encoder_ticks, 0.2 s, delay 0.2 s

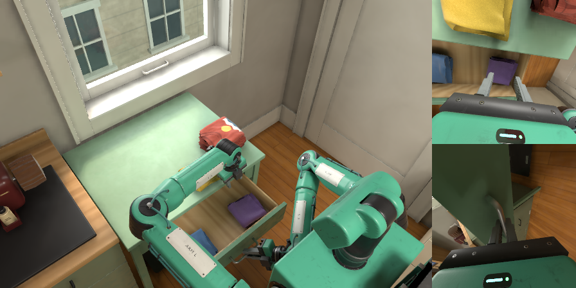R joints 60 21 -126 134 -21 -91 27, 345 9 672, 74 43 -52, -57 -1 -82, 10. L joints 97 10 -100 92 -82 69 80, 550 -96 832, 1 -20 -98, 0 -98 20, 47. Torso joints 490. Base. Camera -13 468 1912, 52 -43 -74, -64 -77 1
2735,2289,619,3571,1813,1014,2351,10,3152,2167,907,3096,1115,2838,2960,47,490,0,0,2048

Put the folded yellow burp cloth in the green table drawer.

2735,2289,620,3574,1814,1011,2351,0,3137,2180,923,2972,1164,2845,2817,50,489,0,0,2048
